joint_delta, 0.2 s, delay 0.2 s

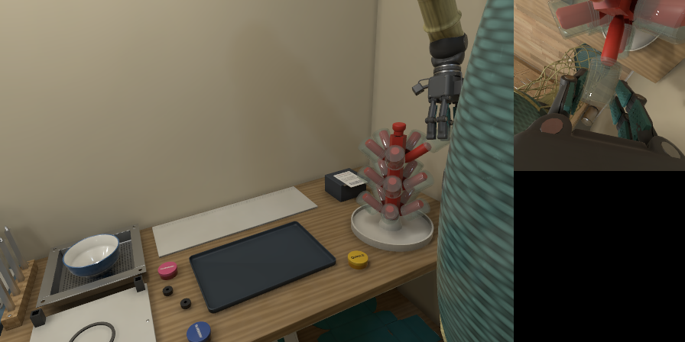R joints 136 3 -50 129 44 -55 105, 380 -480 346, -21 35 -91, -23 -93 -30, 51. Torso joints 819. Camera 72 430 673, 70 -58 -42, -67 -74 -9

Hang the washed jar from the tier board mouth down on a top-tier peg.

R464513542467527516513490
